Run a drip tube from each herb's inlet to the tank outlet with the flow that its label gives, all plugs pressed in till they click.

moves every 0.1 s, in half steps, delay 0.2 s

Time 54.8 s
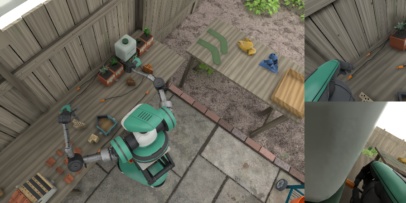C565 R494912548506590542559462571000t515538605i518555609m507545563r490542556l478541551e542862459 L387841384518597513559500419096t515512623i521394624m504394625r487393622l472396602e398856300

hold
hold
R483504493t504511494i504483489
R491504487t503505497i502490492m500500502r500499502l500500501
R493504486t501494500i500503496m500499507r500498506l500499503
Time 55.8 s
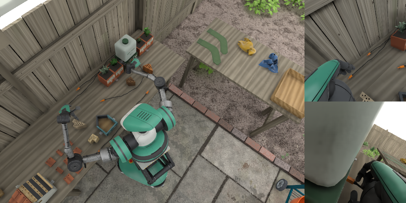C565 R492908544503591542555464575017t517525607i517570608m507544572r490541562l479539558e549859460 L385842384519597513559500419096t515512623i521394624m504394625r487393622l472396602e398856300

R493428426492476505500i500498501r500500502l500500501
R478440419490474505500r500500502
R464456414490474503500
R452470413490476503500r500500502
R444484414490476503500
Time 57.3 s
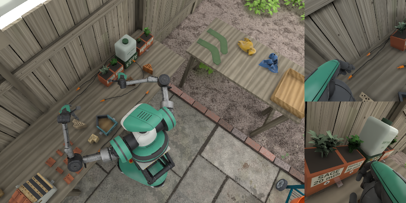C565 R453890480478596515502485599017t517524606i517569608m507544574r490541566l478539560e548847458 L386842384518597513559500419096t515512623i521394624m504394625r487393622l472396602e398856300

R438512420492478501500
R438524422490476499500
R440538424490476499500
R447554432490476499500
R454564443492476499500
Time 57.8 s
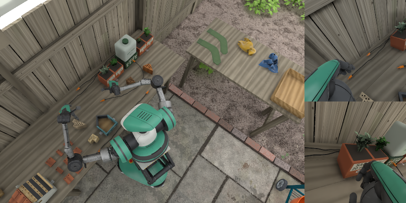C565 R436895459477597503481493598017t517524606i517569608m507544574r490541566l478539560e535849456 L386842384518597513559500419096t515512623i521394624m504394625r487393622l472396602e398856300

R467570458494478498500
R478566470494482500500
R487552481494488500500
R491534489496492500500
R496518494
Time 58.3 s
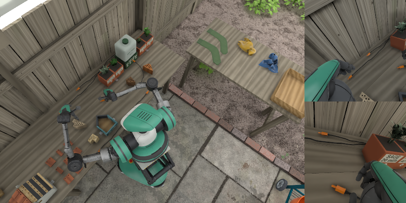C565 R428912448479597493464499593017t517524606i517569608m507544574r490541566l478539560e528857454 L386842384518597513559500419096t515512623i521394624m504394625r487393622l472396602e398856300

hold
hold
hold
R490512495
R479524489
R481528489
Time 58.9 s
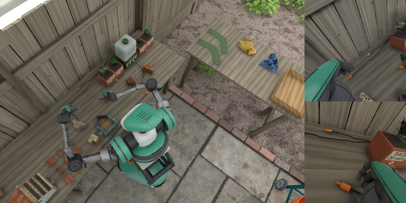C565 R427914448479597492463500593017t517524606i517569608m507544574r490541566l478539560e527858454 L386842384518597513559500419096t515512623i521394624m504394625r487393622l472396602e398856300

R490522495
R496516498
R500510500
R500506500
hold
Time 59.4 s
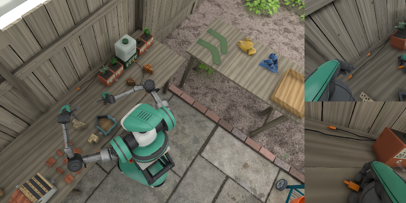C565 R423920446479597492463500593017t517524606i517569608m507544574r490541566l478539560e523861453 L386842384518597513559500419096t515512623i521394624m504394625r487393622l472396602e398856300

hold
R500498500t500502500i500497500
R500496500t500505500i500495500
hold
Ri500495500
R502498500t500502500i500495500
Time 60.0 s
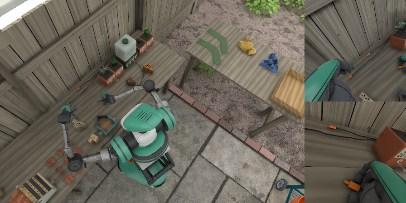C565 R423921446479597492463500593012t517528606i517565608m507544574r490541566l478539560e523861453 L386842384518597513559500419096t515512623i521394624m504394625r487393622l472396602e398856300

hold
Rt501502500i501495500
Rt501503500i501495500
Rt500503500i500495500
Ri500499500
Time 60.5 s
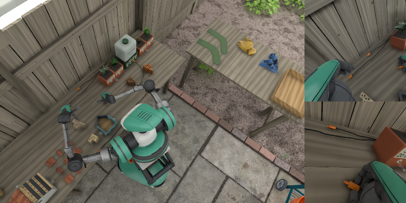C565 R423920446479597492463500593005t518531606i518559608m507544574r490541566l478539560e524861453 L386842384518597513559500419096t515512623i521394624m504394625r487393622l472396602e398856300

Rt501510495i502490494m500500499r500500498l500500499
Rt503521488i505481486m500500497r500500497l501500497
R500496498t504525483i506477481
R502488500t503524484i505478483m500500497r500500497
R508472503t503526483i506476482m500500497r500500497l501500497
R517460507i506475481m500500497
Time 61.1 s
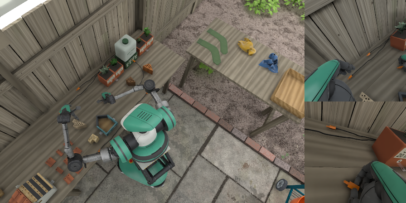C565 R423920446479597492463500593001t519534606i519557607m507544571r490540564l479539557e524860453 L386842384518597513559500419096t515512623i521394624m504394625r487393622l472396602e398856300

R521452509t503526481i506474479m500500497r500500497
R523452508502498500500m500500497r499500497l500500498
R516470505t503527480i507473477m500500497l500500498
Rm500500497r500501497
Rm500500497r500501498l500501498
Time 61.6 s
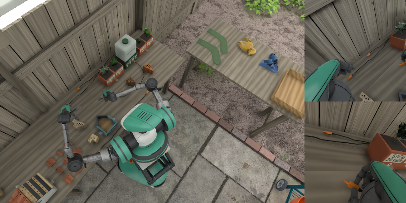C565 R428909448479597492462499593001t519535606i519557608m507544566r490540559l479539554e529855455 L386842384518597513559500419096t515512623i521394624m504394625r487393622l472396602e398856300

hold
R502496502498502500500
R511484509496508498500m500501499r500501499l500501499
R522472521494514496500
R532458532492522497500
